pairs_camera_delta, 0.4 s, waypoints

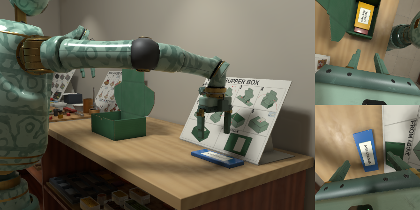R 191 92 1094, -1 99 14, 81 -7 58, 110. L -334 -145 1575, 20 97 -15, -81 8 -58, 40. Base. Camera 327, 0 -99 -13

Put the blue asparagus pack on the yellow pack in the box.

R: position x=+10 y=+21 z=-7 rotation rx=-0.2 ry=+1.7 rz=-0.3 | L: position x=+0 y=-1 z=+0 | base forward=+0 left=+0 turn_left=+0.0
